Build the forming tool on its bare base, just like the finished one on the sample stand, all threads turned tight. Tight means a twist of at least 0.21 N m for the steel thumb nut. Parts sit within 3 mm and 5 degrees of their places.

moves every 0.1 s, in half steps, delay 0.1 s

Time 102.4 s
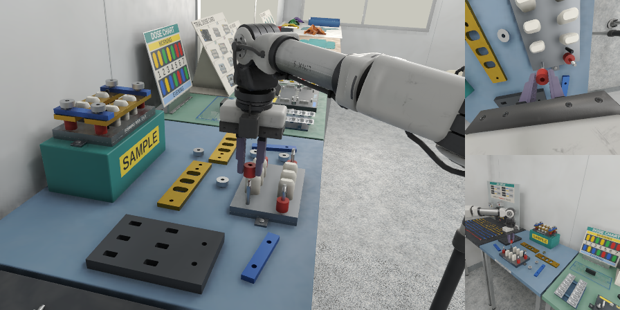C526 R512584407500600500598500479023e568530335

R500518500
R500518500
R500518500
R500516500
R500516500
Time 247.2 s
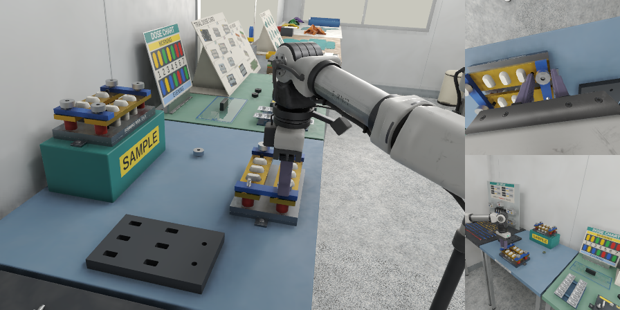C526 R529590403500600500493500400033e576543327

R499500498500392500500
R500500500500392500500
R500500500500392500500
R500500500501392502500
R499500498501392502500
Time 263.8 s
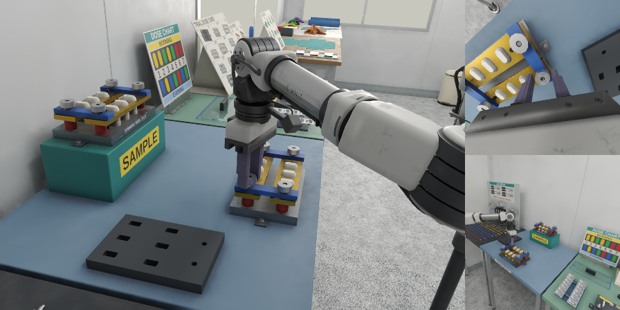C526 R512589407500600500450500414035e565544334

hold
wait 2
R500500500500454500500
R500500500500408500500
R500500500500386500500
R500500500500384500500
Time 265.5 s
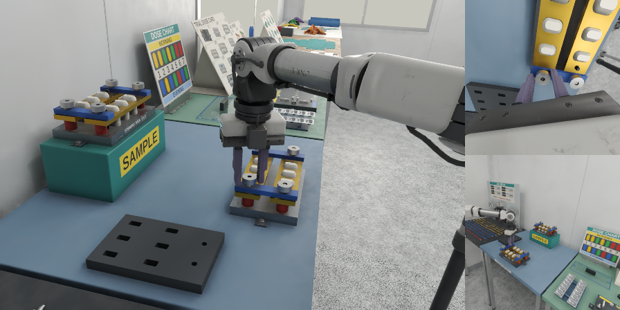C526 R512589407499600500595501530033e568527336

R500498500500384500500e498500501
R500500500500384500500
R500500500499384503500e499504498
R500500500498384501500
R500500500500384500500e501498502
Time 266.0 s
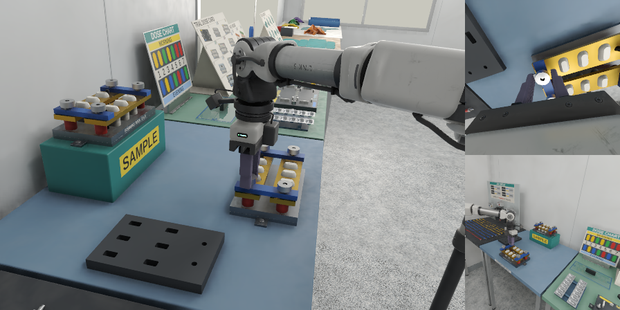C526 R512589407499600500521501598033e569524336

R500500500501382502500e501506497
R500500500499382503500
R500500500500384500500e498500501
R500500500500384500500e497506499
R500500500500384500500
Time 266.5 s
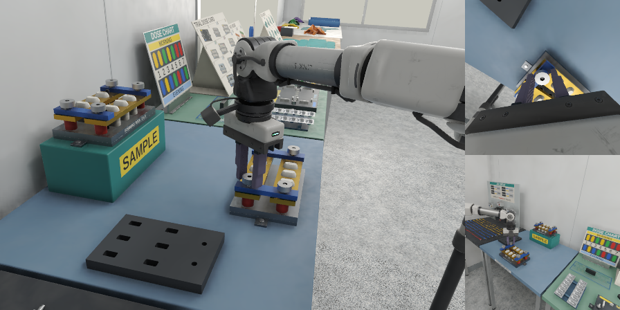C526 R512589407499600500426500567033e569524336

R500500500498384501500
R500500500498390501467
R500500500500424500500
R500500500500462500500e503494501
hold
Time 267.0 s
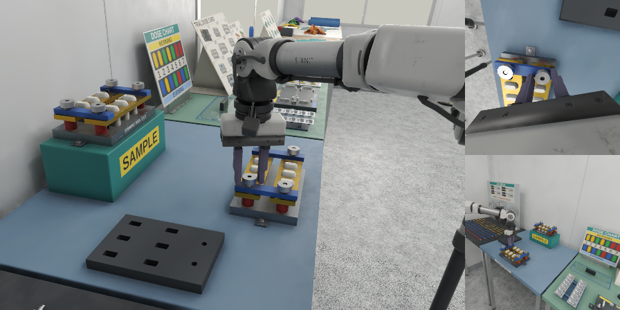C526 R512589407500600499402500480033e570518338

hold
R500500500500500500500
hold
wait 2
R500500500500546500500
R500500500500594500500
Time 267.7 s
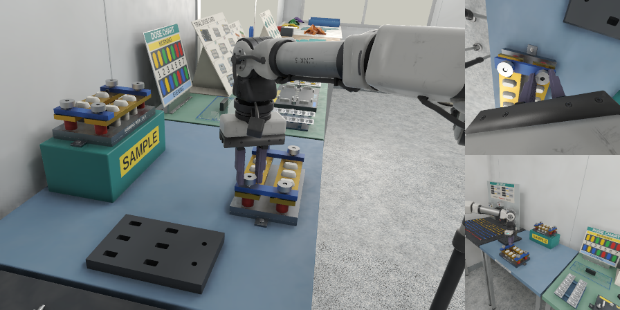C526 R512589407500600499403500477025e570518338

R500500500502616499500
R500500500502616499500
R500500500500616500500e492540490
R500500500499616498500
R498500501499616498500
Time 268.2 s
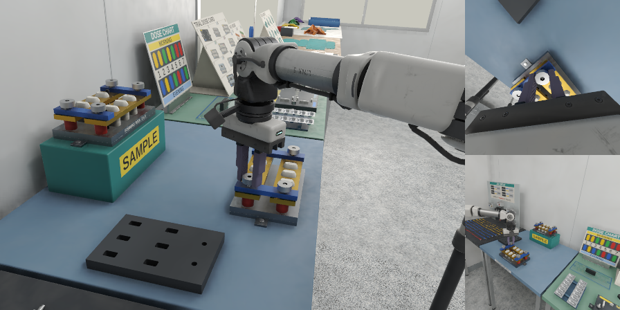C526 R512589407499600499430500571025e568527335

R498500501499616498500
R498500501499616498500
R498500501499616498500
R498500501502616499500e494534496
R498500501502616499500
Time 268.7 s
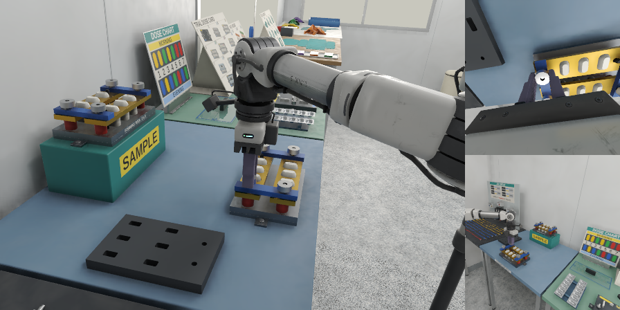C526 R512589407499600499526501596025e567535334

R498500501500616500500
R498500501499616498500
R499500503499616498500
R499500503501616497500
R499500503501618497500e494528500
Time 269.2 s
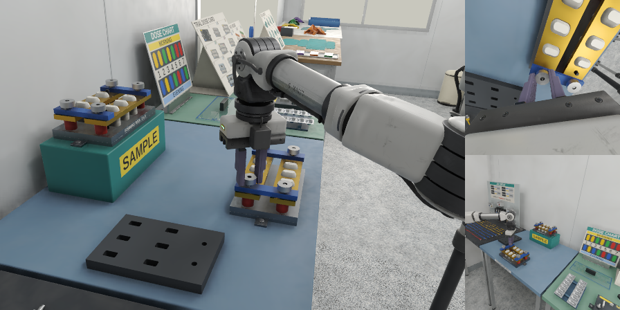C526 R512589407499600499597501526025e565541334

R499500503501618497500e499506498
R499500503499616498500e502486499
R499500503499616498500
R498500501499616498500
R500500500499616498500
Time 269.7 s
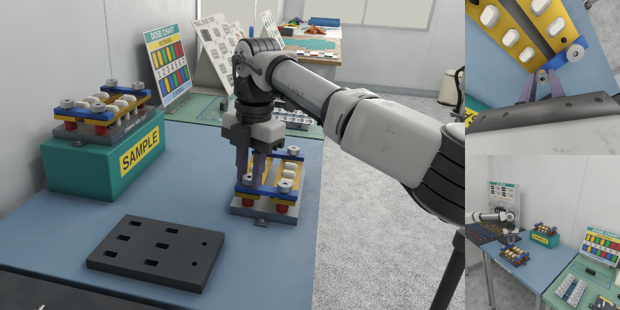C526 R512589407499600500570500429025e565543334

R501500502499616498500e499490503
R501500502499618498500e501482502
R501500502499618498500
R500500500499608498510
R500500500499570498508
